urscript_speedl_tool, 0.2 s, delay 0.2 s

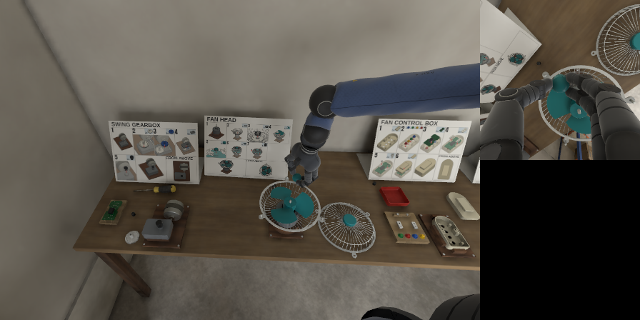R 223 677 592, 0 98 20, 60 16 -78, 22, tips 0 -24 176, 15 20 178, -15 21 178. Base. Camera 889, 0 71 71, 100 0 0

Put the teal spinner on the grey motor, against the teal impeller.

speedl(in_tool([-0.161, 0.024, 0.012, -0.24, -0.27, -0.99]), a=5)
rq_move(243)
set_thumb([0.000, 0.000, 0.000])
set_index([0.000, 0.000, 0.000])
set_middle([0.000, 0.000, 0.000])
set_base([0.000, 0.000, 0.00])
